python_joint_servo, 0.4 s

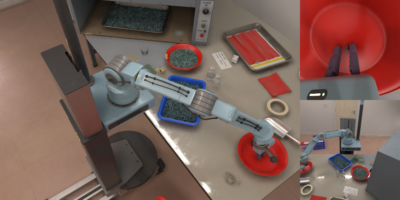R joints 66 82 32 53 -73 52 -126, 466 -593 17, 3 -28 -96, -100 -2 -3, 20. Torso joints 589. Base. Camera -254 -781 1228, 31 51 -80, 84 -54 -3
arm.servo_j([1.152, 1.439, 0.562, 0.931, -1.268, 0.901, -2.204])
arm.gripper.move(0.020)
torso.move(0.589)
base.move(0.000, 0.000, 0.000)

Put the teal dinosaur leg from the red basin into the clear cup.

arm.servo_j([1.148, 1.445, 0.563, 0.916, -1.264, 0.908, -2.213])
